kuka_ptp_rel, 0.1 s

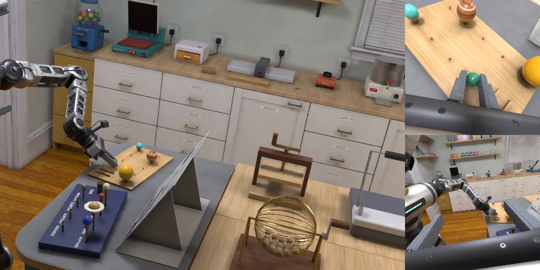R joints 49 28 -9 104 -53 87 -42, 372 -97 1257, -26 96 -7, 95 27 13, 110. L joints 38 79 -67 126 -163 81 106, 400 426 911, 52 52 -68, 71 -71 0, 22. Torso joints 448. Camera 1536 -968 1826, -45 81 -39, 84 53 13

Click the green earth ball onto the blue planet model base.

L: PTP_REL {A1 0.52, A2 0.31, A3 0.52, A4 0.63, A5 0.86, A6 0.58, A7 -0.56}
L: GRIP(12.6)
